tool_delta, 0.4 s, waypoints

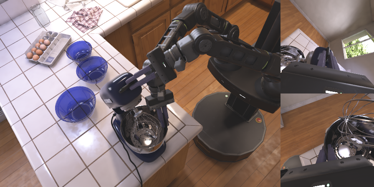R 10 897 414, 13 84 -54, -92 -11 -38, 8. L -95 602 430, -88 39 -27, -47 -66 58, 13. Camera 1078, -9 84 54, 99 11 0

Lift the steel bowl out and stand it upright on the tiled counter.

R502497494500500499493 L500503499500500498487
